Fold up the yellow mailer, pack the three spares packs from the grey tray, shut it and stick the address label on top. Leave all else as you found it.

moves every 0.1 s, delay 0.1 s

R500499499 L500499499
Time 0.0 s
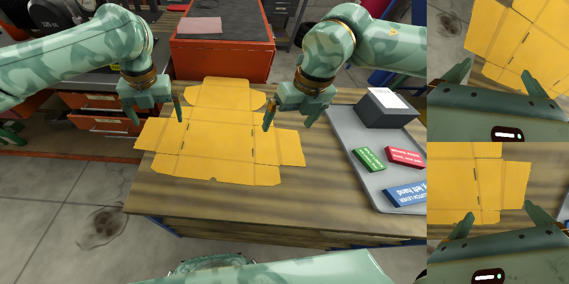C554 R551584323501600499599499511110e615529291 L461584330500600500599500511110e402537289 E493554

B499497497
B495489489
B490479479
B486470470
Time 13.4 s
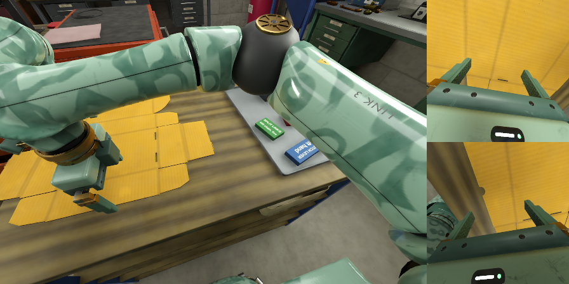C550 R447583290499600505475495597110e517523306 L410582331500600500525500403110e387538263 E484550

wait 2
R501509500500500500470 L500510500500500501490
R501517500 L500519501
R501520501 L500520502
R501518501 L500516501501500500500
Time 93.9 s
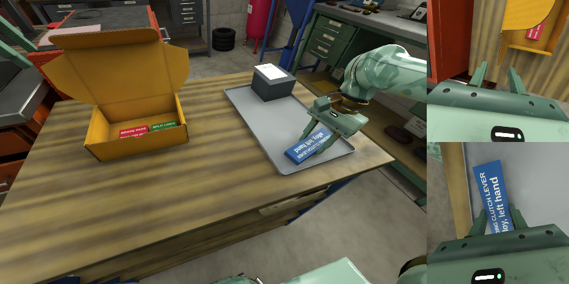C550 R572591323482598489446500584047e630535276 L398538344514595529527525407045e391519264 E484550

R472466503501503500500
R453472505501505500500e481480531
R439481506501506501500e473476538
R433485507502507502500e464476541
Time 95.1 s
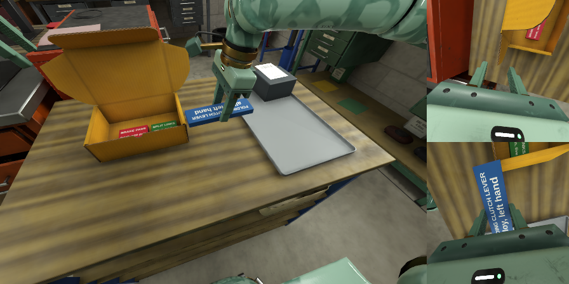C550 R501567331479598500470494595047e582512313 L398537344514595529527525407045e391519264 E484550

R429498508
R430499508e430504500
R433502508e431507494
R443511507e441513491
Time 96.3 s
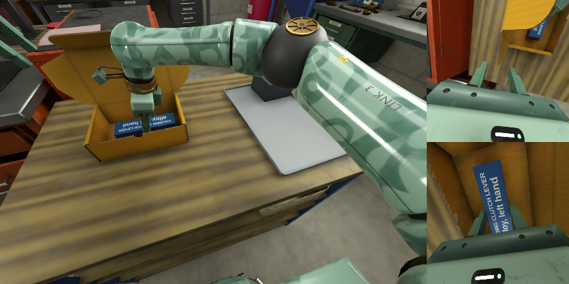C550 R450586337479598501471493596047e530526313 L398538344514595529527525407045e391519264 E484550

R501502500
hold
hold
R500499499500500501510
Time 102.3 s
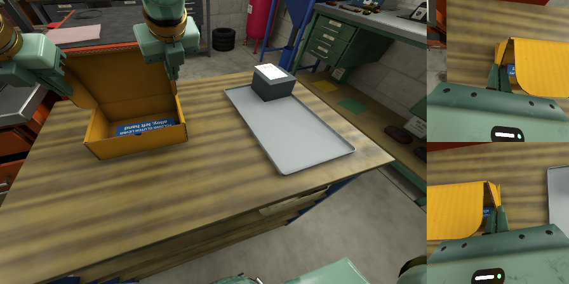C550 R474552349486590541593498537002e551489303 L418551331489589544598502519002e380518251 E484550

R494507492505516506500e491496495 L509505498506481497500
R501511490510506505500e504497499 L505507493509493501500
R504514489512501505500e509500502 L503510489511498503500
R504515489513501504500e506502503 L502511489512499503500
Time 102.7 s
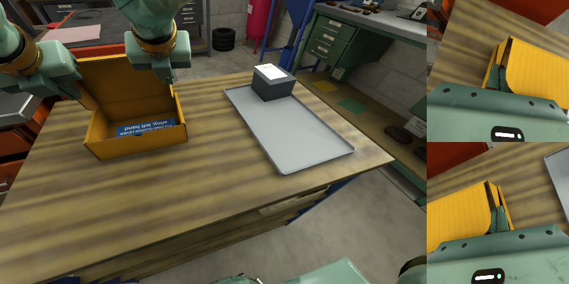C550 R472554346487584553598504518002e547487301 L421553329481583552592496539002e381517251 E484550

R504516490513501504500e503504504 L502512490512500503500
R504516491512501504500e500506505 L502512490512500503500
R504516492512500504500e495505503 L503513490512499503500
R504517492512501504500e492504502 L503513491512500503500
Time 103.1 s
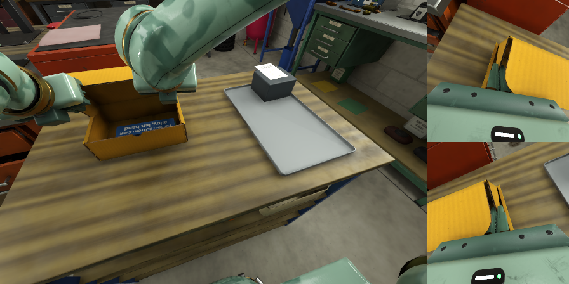C550 R473560342481569570598506520002e548488302 L422559325476568569592494538002e377522246 E484550

R503515493510501504500e491509505 L502512493511500502500
R503513495508501503500e494512508 L502510495509500501500
R502508497503500502500e498509506 L501505497504500500500
R502505499500500501500e501505504
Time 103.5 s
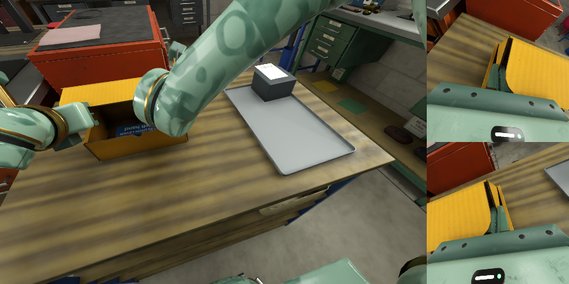C550 R474564339478555581597508521002e545491303 L423564323473555579592492537002e375528245 E484550

Re501504503
R501503499
hold
L500499498499501499528
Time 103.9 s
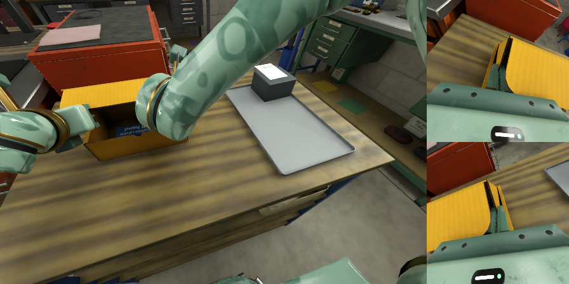C550 R474565339478554581597508522002e544492304 L423564323473554580593492537002e375529245 E484550

R502503500499499499500 L499496494498506501500
R503503500499498497500 L499494490498513501500
R504503501499497496500 L498492487500518497500
R504503501499497496500 L498491485501522493500
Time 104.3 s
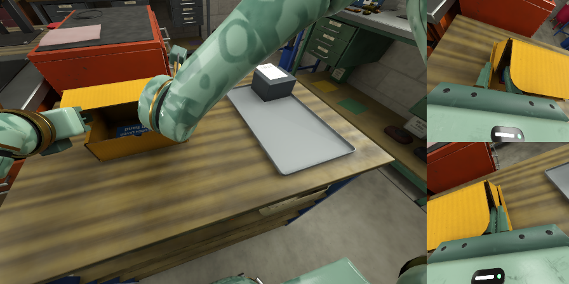C550 R475565339477554581597505524002e544492304 L422562320483555582597493525030e372529239 E484550

R504503501499497496500 L492490488496524499500
R504503500499497497500 L485490492490525509500
R503503500498498498500 L482488496486525515500
R502502500 L482486498484525518500
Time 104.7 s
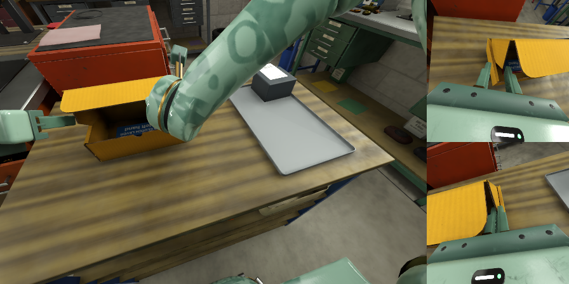C550 R476565339475553581596500530002e547492305 L418558315508563577600498491030e366531219 E484550

L488481501483526520500
L494477504483527520500
L501475505484527520500
L504474506484526520500
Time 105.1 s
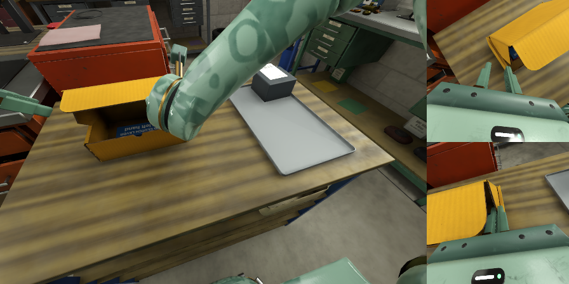C550 R476565339475554580595500530002e547492305 L413549316513583554585518451030e368523225 E484550

L509477507485524519500e523468539
L515481508487522517503e526469537
L526489511489518513500e528475536
L537495513490514508511
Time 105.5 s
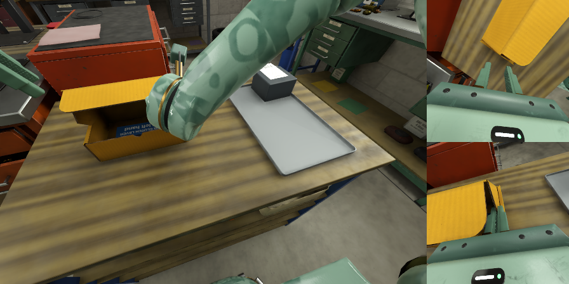C550 R476565339475554580595500530002e547492305 L418540319505595532557524421033e377511241 E484550

L546500514490512506500
L549502515490512506511
L545503513492511505500
L538502511493509504508
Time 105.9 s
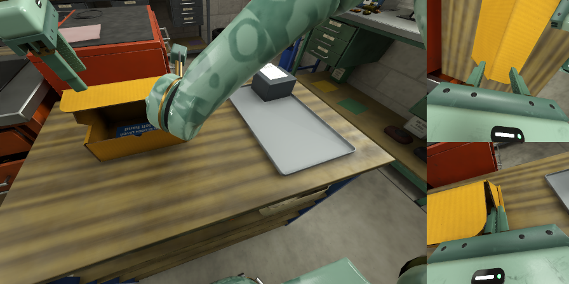C550 R476565339475554580595500530002e547492305 L437540326500599516538515409053e393503258 E484550

L529501508495507503500
L521501506497505502504
L510500503499502501500
L503500501
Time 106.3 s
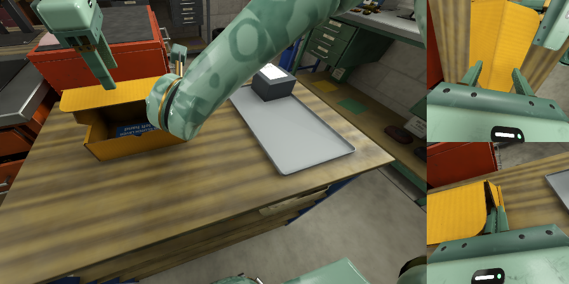C550 R476565339475554580595500530002e547492305 L448541329497600510529510405065e406501267 E484550

L501500500500500500500
hold
hold
hold
L499506500497500499500
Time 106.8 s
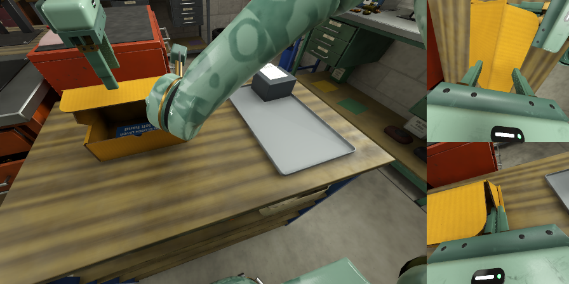C550 R476565339475554580595500530002e547492305 L449541329497600509529510405065e407501268 E484550

R502502499498500500528 L500512500494500498500
R504499494497497503500 L500514501493500498500
R506494489495492507540 L500511500495500499500
R508490488495484509530 L501506499497500499500
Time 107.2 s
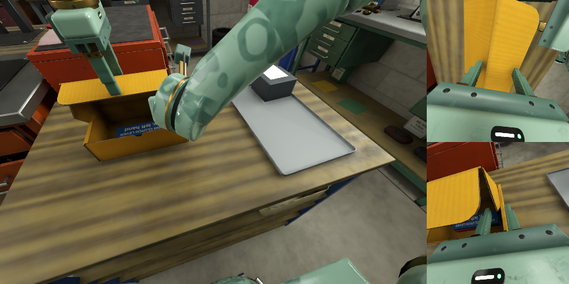C550 R477564337471555578594503533043e549492305 L448546329500600501529501404065e408503270 E484550

R511492491495478506500e562512507 L501502499
R518498499495475493500e557502496 L501501500500500500500
R523503506495473482520e544491486 L500500500
R518505508495474481500e523484483
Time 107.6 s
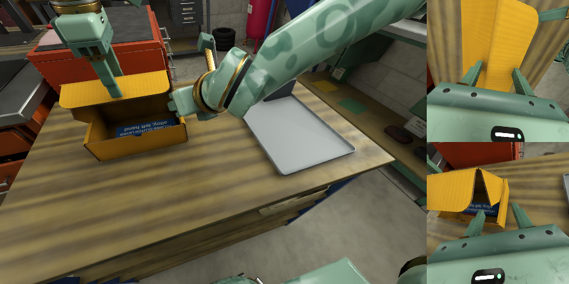C550 R483563336449562560579506561075e572495306 L448547329500600500529500404065e408504270 E484550

R511505509495476483500e507485487
R504504509497476485500e504499498 L500501499
R499503508498475488500e508520512 L500504500
R496505507497473489500e507531519 L500506501500500500497
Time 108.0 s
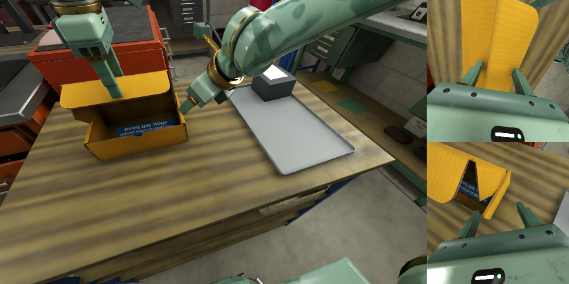C550 R487565340448577537552494585080e579491302 L448547329500600500529500404065e408504271 E484550

R494506507497470488500e498534521 L500507501
R490507507497468487500e485532521 L499508500
R489508507496467487500e473527519 L500509498
R488508507496467488500e464523516 L501508496
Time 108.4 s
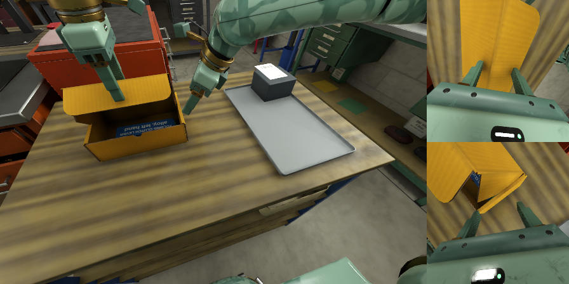C550 R484568343453588510508494599080e577505311 L448550330500600500529500404062e408506271 E484550

R490508505497473490500e465517511 L500505497
R491509503498480493500 L500502499500500500497
R493511501499489496500
R495512500
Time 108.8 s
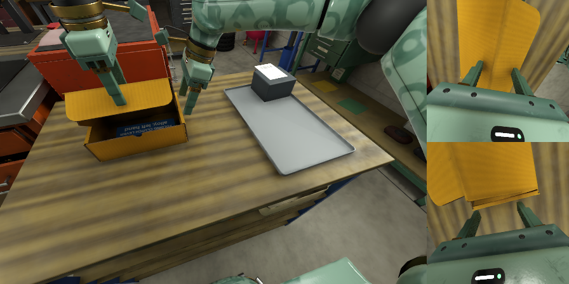C550 R480572346465593490472500596080e563513316 L449552329500600500529500404060e407507271 E484550

R496512499
R496510499
R497506499
hold
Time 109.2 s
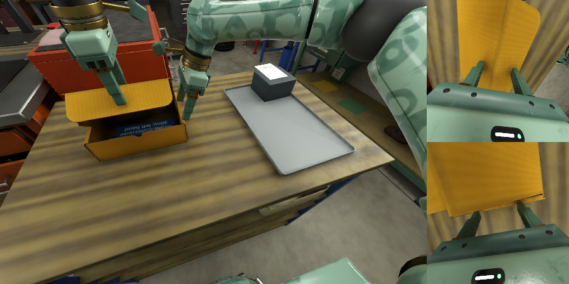C550 R478576345466593489470500595080e560516317 L448552329500600500529500404059e407507271 E484550

hold
R499504500 L499505499507500502500
R499505500 L498509499514500505500
L497510499517499506500
L498510500517500505496
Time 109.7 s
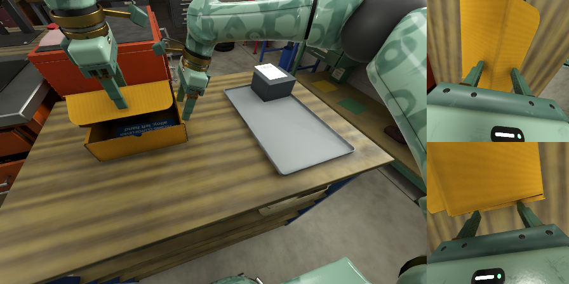C550 R478577346466593489470500595080e560516318 L448554329497599510529511405059e403508269 E484550

L499509500518500505500
L499508500517500505496
L499508501517500506500
L499508501517500506496
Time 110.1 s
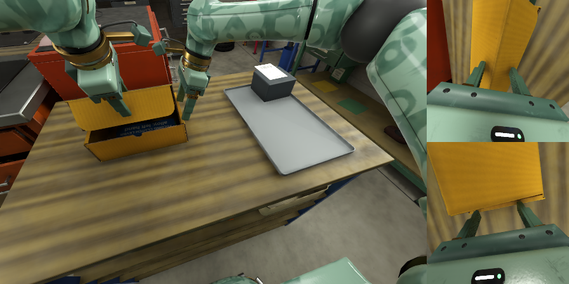C550 R478576346465593489470500595080e560517318 L448557329489593536528538412052e397509265 E484550

L499508501517500505500
L499508501517500505494
L499508501517500505500
L499509500516500506497
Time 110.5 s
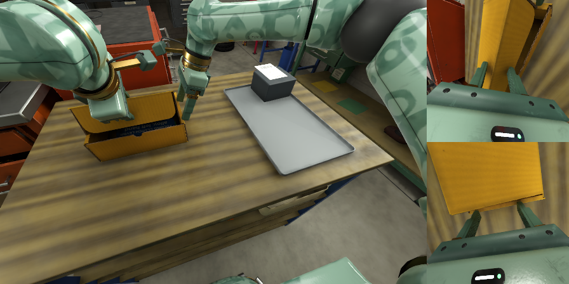C550 R478576346466593489470500595080e560517318 L448560329482579558524561424044e394511264 E484550

L500510499513500505500
L500511498509500503500
L501512497
L501511497500500500504
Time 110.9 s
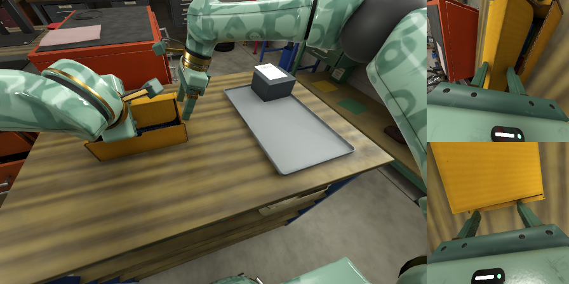C550 R478576346466593489470500595080e560517318 L448564328478565573519576438041e394514265 E484550

L500508498
hold
L499501501
hold
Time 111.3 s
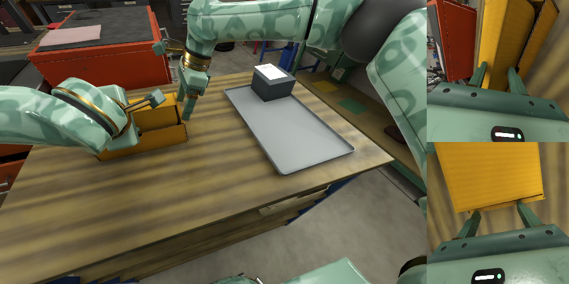C550 R478576346466593489470500595080e560516318 L449567326478565573519576438046e394516266 E484550

hold
R505496501504501496500 L499501499490500498500
R510486503507501493500 L500502497481500495503
R517476503509501492500e505473491 L501502494478500493500
R525472502510501492500e512470488 L503503492478500493516e500497499
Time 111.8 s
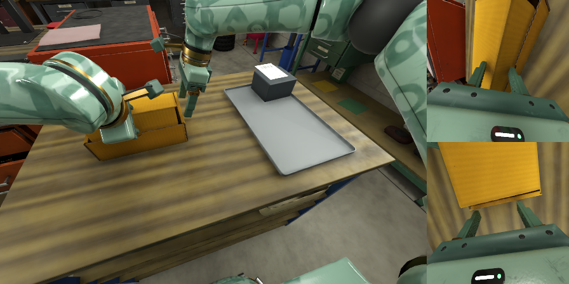C550 R481573346472596495471496596080e560513316 L449568325481578560523563426049e394514264 E484550

R534476499509501495500e525476488 L504506491479500493500e503498501
R541483496506501497500e537483488 L503509491481500494500
R541488495505501499500 L503513493486500496500
R537489495504500499500 L502515495491500497500
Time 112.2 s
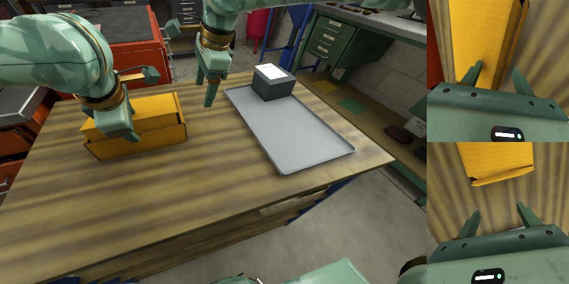C550 R496563345478597507472487595080e571502311 L450570322489593535527537411065e394513265 E484550

R529492495503500499500 L501515496494500498500
R521495497 L501514496495500499500
R511497498 L500511498497500499500
R504499499500500500500 L500507499
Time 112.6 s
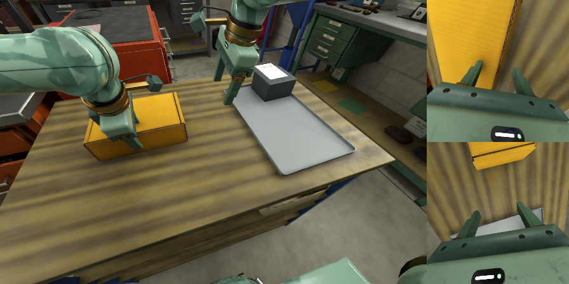C550 R507560344478597511472483594080e584501307 L450576320492596527528528408065e395516266 E484550

R500500499 L500504499
hold
hold
hold
R513499503499489494460 L500491498
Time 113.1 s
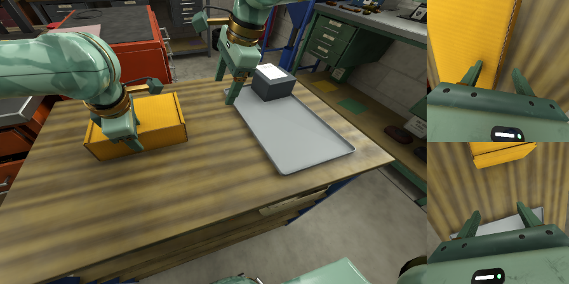C550 R507560344478597511472483594080e585501307 L450577320492596527528529408065e395517267 E484550

R526499506499478487460 L499479497
R533498508498472484468 L497469496498500500500
R535498508498469483500e496499501 L494466492
R537498508498468482500e496499501 L488468488496500499500
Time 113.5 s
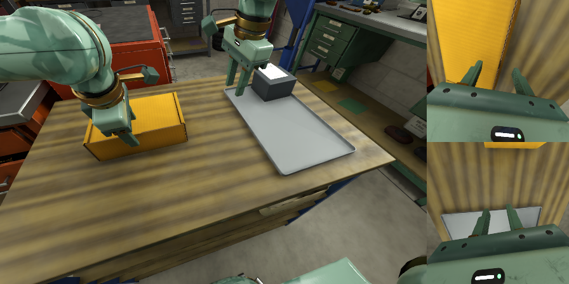C550 R516560346491599505446491584036e584502307 L450570319492596526528527408065e395513265 E484550

R537497508498468481500e497500501 L483472485493500498500
R537498509498468481500 L484478486493500498500
R537498509498468482500 L489485490495499499500
R538498509498467482500 L494492494
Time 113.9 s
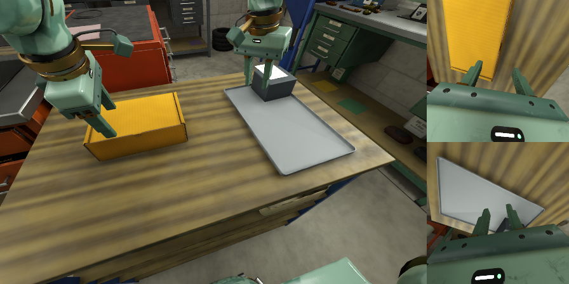C550 R532559350515599503414512549036e584502308 L444558314495598519529519406065e391506258 E484550

R537498509498468482500 L498497498499500500500
R536499509498468481500
R537498509498469481500
R537498508498469482500
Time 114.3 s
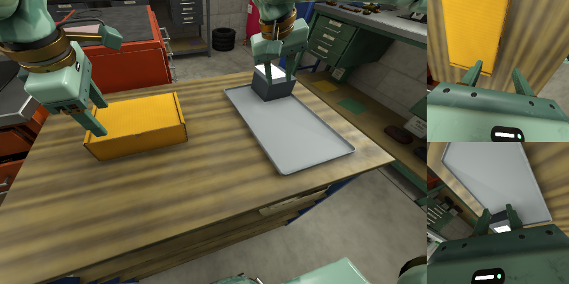C550 R548559354538592513407538503036e588505308 L442556313495599516529517406065e391505257 E484550

R537498508498469482500
R539499509499476483500
R541499510500486483500
R548499512502499482500 L500500499
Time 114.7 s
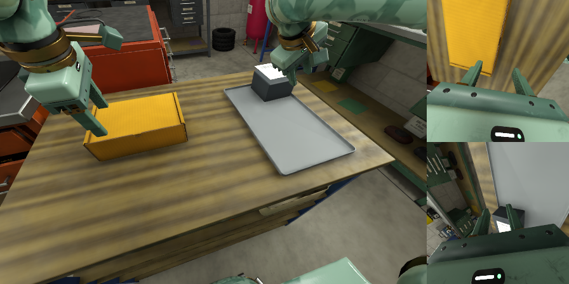C550 R565558358552580529428559465036e599512305 L442556313495599516529517406065e390505257 E484550

R556499513505510481500
R561499514507515480500
R562499515507516480500
R561499515507516481500
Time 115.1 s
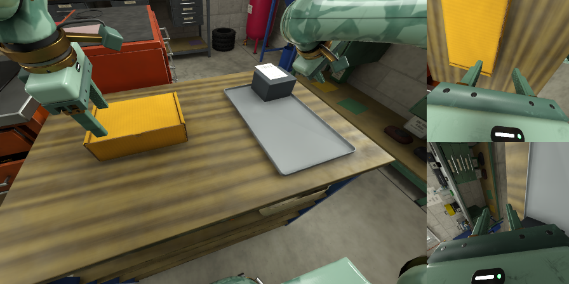C550 R588558364574561528445579473036e603515303 L442556312495599516529517406065e390506257 E484550

R560500514507516481500
R554500512507514482500
R546499510506511485500
R535499508505509488500
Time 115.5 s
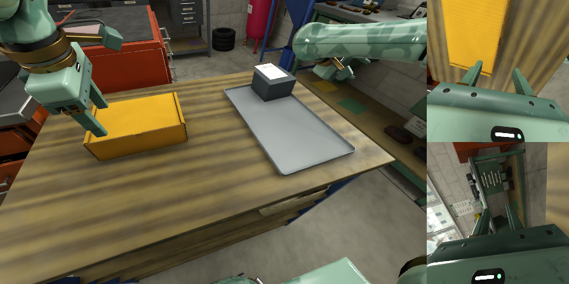C550 R613558370592536513465593491036e603521305 L442556312495599516529517406065e390505257 E484550

R525499506504507492500
R513500503502503496500
hold
R500499499501500500500
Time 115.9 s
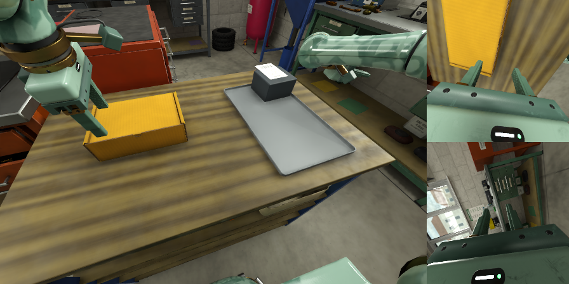C550 R625558372597523505477597498036e602525307 L442556312495599516529517406065e390505257 E484550

hold
hold
B500499508
B500498522
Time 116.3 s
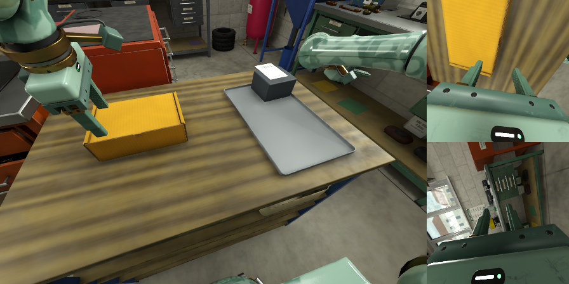C550 R625557372597523505477597499036e602525307 L442556312495599516529517406065e390505257 E484550

B500497537
B500495549
B500494559
B500494568
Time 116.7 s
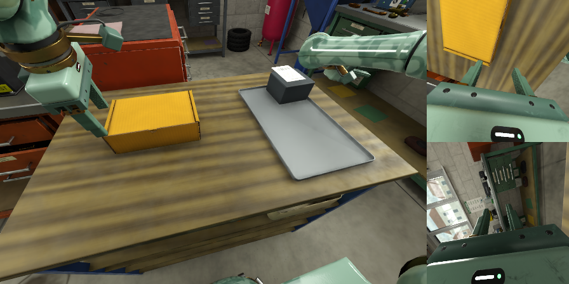C550 R625557372597523505477597499036e602525307 L442556312495599516529517406065e391505257 E484550

B500494571
B500493570
B500493566
B500494560
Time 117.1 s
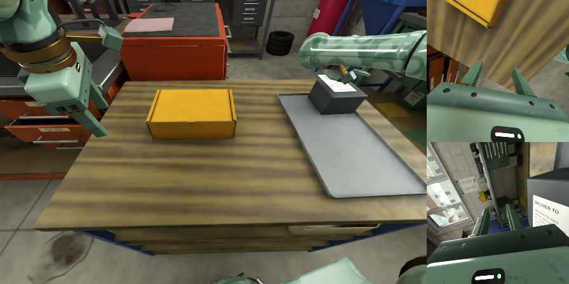C550 R625557372597523505477597499036e602525307 L442556312495599516529517406065e391506257 E484550

B500496550
B500497538
B500498523
hold
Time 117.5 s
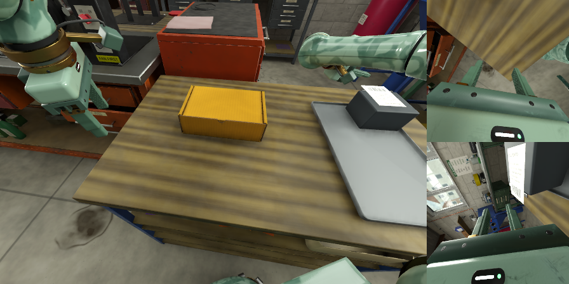C550 R625557372597523505477597499036e602525307 L442556312495599516529517406065e391506257 E484550

hold
hold
hold
R502509499501503500500
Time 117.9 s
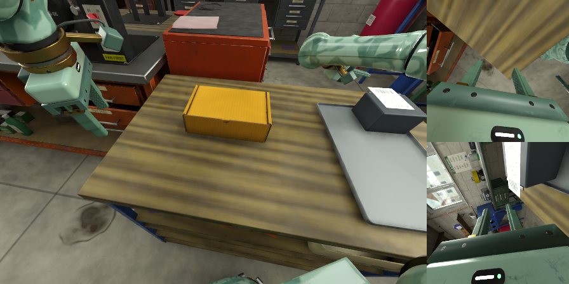C550 R625558372597523505477597499036e602525307 L442556312495599516529517406065e390506257 E484550

R504519499501506500500
R505526499501508500500
R505527499502509500500
R504523498502508500500
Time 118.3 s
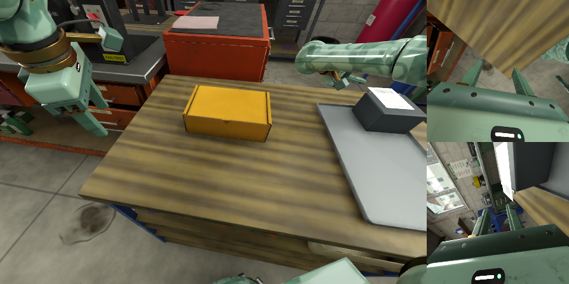C550 R626565372597523498477597502036e599529309 L442556312495599516529517406065e390505257 E484550

R502516498502506500500
R501508499
hold
hold
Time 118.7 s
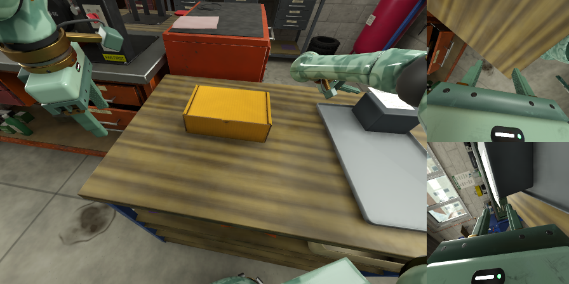C550 R627572372597522490478597506036e594534312 L442556312495599516529517406065e390505257 E484550

R507501498
R513502498501500500500
R515502498
R515502498501500500500
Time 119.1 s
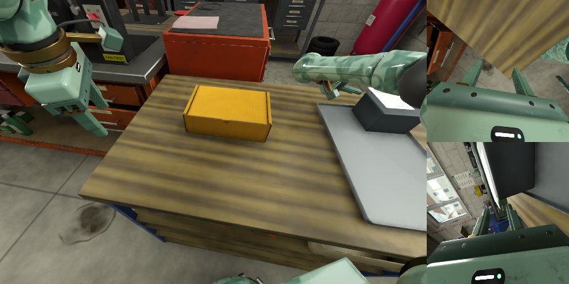C550 R630573371597522490478597507036e595535312 L442556312495599516529517406065e391506257 E484550

R515502497
R515502497501500500500
R514502498502500500500
R512501498
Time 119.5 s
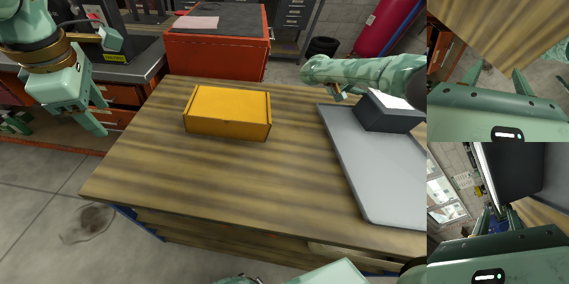C550 R637574371597523490478597508036e598536310 L442556312495599516529517406065e390506257 E484550

R506499498502500500500
R502498499502500500500
hold
hold
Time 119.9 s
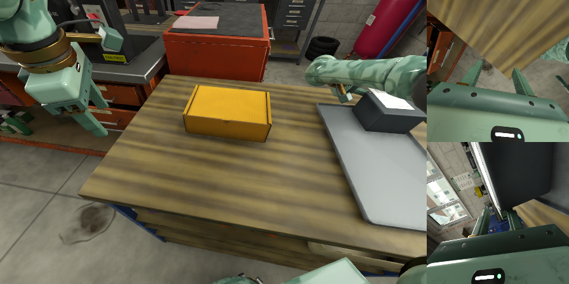C550 R640574370597523491478597510036e600536309 L442556312495599516529517406065e390506257 E484550

R500499499501500500464
hold
hold
hold
